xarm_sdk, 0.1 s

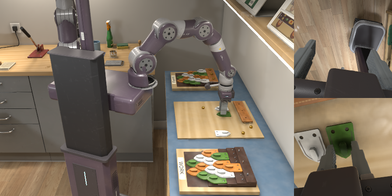R 332 -514 35, 0 1 -100, -93 -36 0, 30. L 365 377 263, 0 0 -100, 0 -100 0, 94. Base. Camera -1066 -698 849, 81 35 -47, 39 -92 -3
right.set_servo_cartesian([331.8, -514.3, 34.7, -180.0, 0.6, -68.7])
right.set_gripper_position(270)
left.set_servo_cartesian([365.4, 377.1, 262.8, 180.0, -0.1, -0.1])
left.set_gripper_position(850)
base.move(0.0, 0.0, 0.0)

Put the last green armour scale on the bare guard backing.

right.set_servo_cartesian([330.9, -514.1, 26.6, -180.0, 0.4, -68.8])
left.set_servo_cartesian([365.2, 377.3, 262.8, 179.9, -0.1, 0.0])
base.move(0.1, 0.0, 0.0)
